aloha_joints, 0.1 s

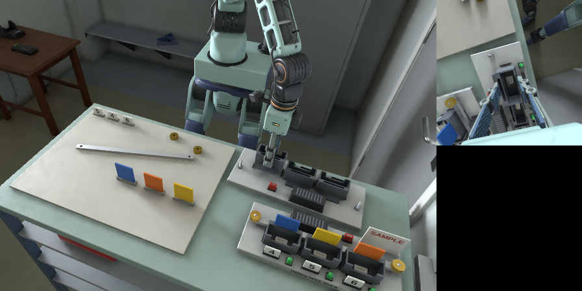R joints -16 29 23 111 -16 43 -37, 404 255 962, 0 0 -100, -100 9 0, 43. Torso joints 405. Base. Camera 1070 284 1616, -69 -20 -70, -32 95 5
[-0.276, 0.512, 0.395, 1.942, -0.280, 0.742, -0.647, 0.31, 0.405, 0.000, 0.000, 0.000]

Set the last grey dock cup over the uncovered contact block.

[-0.277, 0.517, 0.392, 1.947, -0.283, 0.734, -0.645, 0.24, 0.405, 0.000, 0.000, 0.000]
